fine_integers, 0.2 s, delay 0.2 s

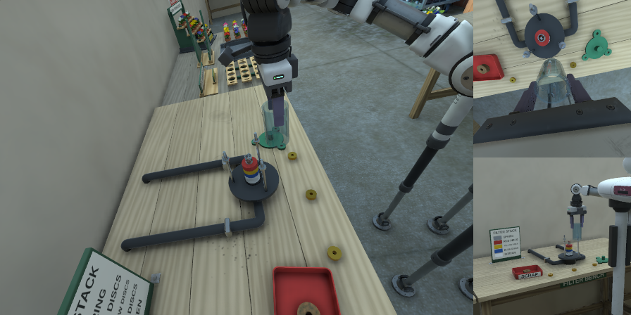R 693 121 257, 0 0 -100, 22 -98 0, 58. Base. Camera 673 526 534, 23 -68 -70, -97 -14 -19
69269,12054,25704,-31194,-3397,41,5760,0,0,0

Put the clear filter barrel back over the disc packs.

76355,14719,26561,-31238,-3395,-40,4762,-13,0,-1
